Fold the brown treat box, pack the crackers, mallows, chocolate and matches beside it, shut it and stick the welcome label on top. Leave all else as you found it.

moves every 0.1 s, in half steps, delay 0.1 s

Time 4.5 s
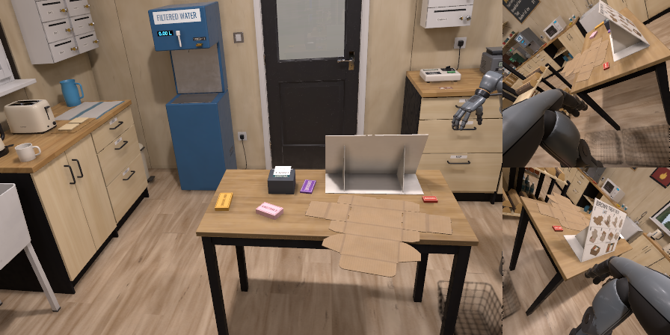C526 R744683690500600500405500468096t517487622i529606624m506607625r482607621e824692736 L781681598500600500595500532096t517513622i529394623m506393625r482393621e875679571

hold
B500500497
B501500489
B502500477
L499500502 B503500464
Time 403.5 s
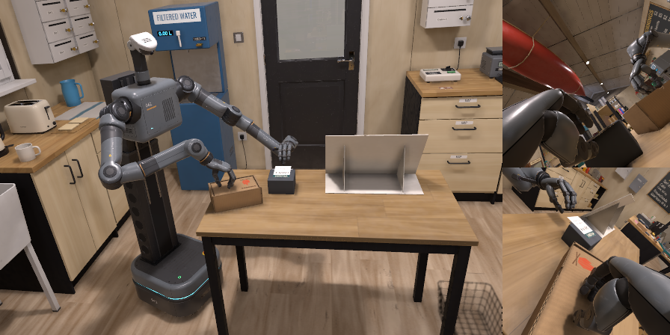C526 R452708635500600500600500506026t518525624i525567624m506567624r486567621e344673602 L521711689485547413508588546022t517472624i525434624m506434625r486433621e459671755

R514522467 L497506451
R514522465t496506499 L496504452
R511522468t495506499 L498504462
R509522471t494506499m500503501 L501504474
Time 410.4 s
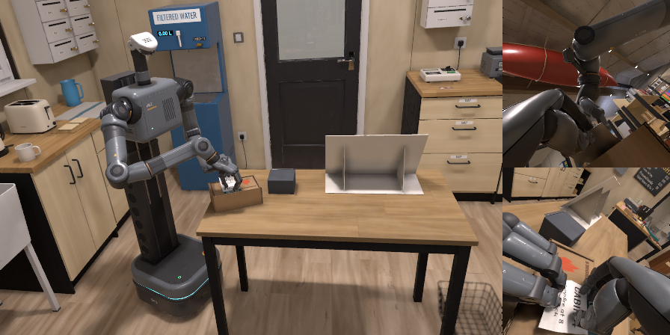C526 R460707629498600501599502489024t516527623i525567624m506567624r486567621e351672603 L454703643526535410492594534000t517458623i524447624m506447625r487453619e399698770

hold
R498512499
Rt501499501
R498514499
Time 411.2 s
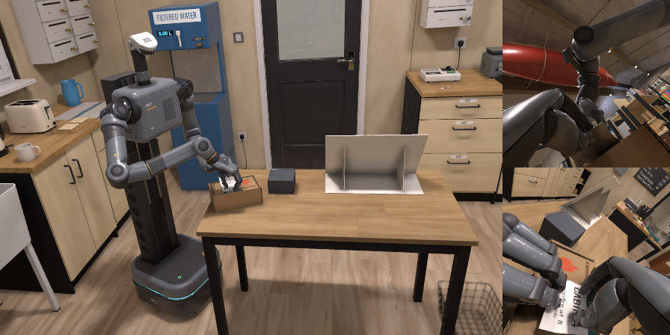C526 R460707629498600501599502489024t516527624i525567624m506567624r486567621e352672603 L454703643526535410492594534000t517458623i524447624m506447625r487453619e400698770

hold
hold
L501502498500500500500
hold
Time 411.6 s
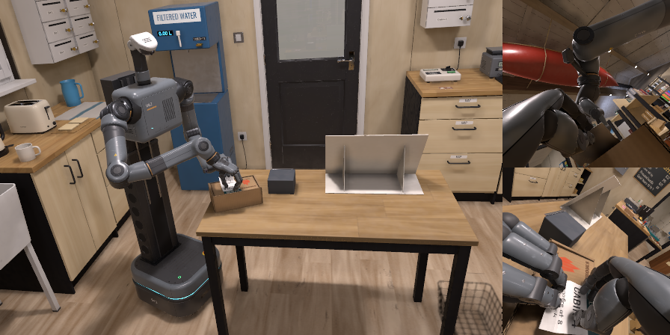C526 R460707629498600501599502489025t517526623i525567624m506567624r486567621e352672603 L454703643526535410492594534000t517458623i524446624m506447625r487453619e400698770

R497516500500500500500
hold
hold
hold
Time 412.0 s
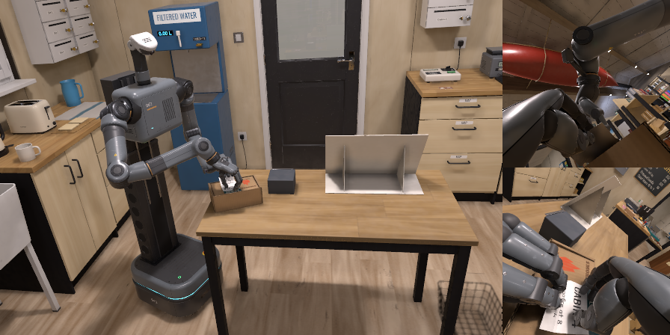C526 R460707629498600500599502489025t517526623i525567624m506567624r486567621e352672603 L454703643526535410492594534000t517458623i524446624m506447625r487452619e400698770

hold
Rt502500501
Lt503486494i499510495m500507496r500501499
R498518499 Lt501496499i500503499m500502499r500501500
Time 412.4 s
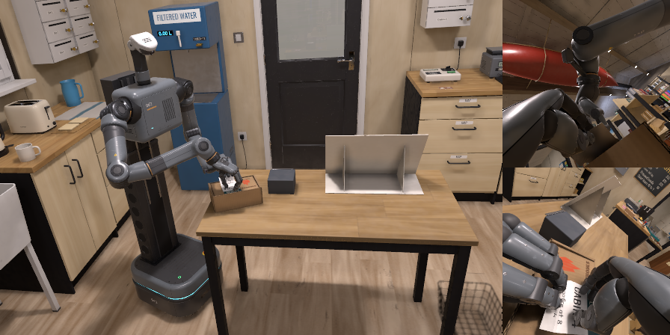C526 R460707629498600500599502489025t517526624i525567624m506567624r486567621e352672603 L454703643526535410492594534000t517458623i524446624m506447625r487452619e400698770

Lt500501500i500499500m500499500r500499500
Lt500501500i500498500m500499500r500498500
Lt500501500i500498500m500498500r500498500
R496516499t501500500 Lt500501499i500497500m500497500r500497500
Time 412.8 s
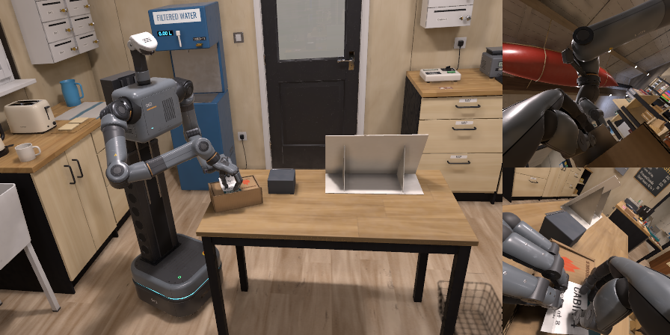C526 R460707629498600500599502489025t517526624i525567624m506567624r486567621e352673603 L454703643526535410492594534000t517462624i524445624m506445626r487451620e400698770

R496518499m500501501 Lt500505499i501494500m500492499r499494500
Lt499510499i501491500m500490499r499491500
Lt499511500r499492500
Lt499509500m500496500r499490501
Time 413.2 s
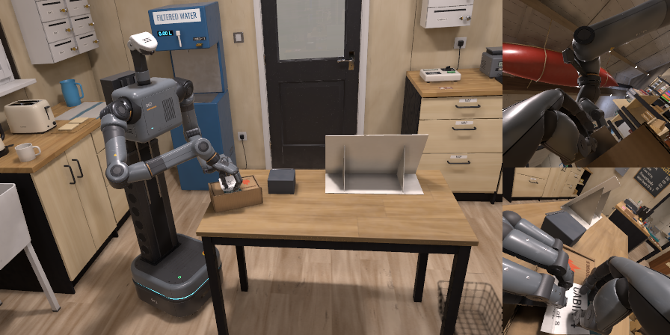C526 R460708629498600500599502489025t517526624i525567624m506566624r486567621e351673603 L454703643526535410492594534015t517469623i525438624m506437625r487443620e400698770

R497518497t500501500i500500501 L501502498504500501500t499506500
Rm500502502 L503498497516500506500
L501494496529500509500
R498520499 L502492494535500508500t500500501
